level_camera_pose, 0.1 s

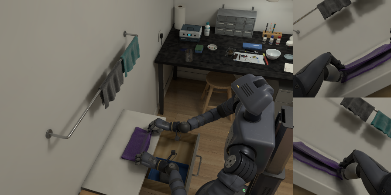R -54 1295 1091, -75 66 7, -63 -74 21, 0, tips 16 40 125, 22 53 126, 4 49 126, -13 47 122, -27 49 109. L -119 1296 889, -65 65 39, 63 75 -21, 0, tips 15 -40 125, 22 -52 126, 5 -51 126, -13 -46 122, -28 -49 110. Base. Camera 1458, -4 68 74, 100 6 0
R486824523425566507437426521000t500500500i500500500m500500500r500500500l500500500 L470824472435565539563575479000t500500500i500500500m500500500r500500500l500500500 B500500500

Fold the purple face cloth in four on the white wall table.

R486824523426566507436426522000t506544472i496473486m502485491 L470824472436566539564574479000t506455472i496528485m499513493
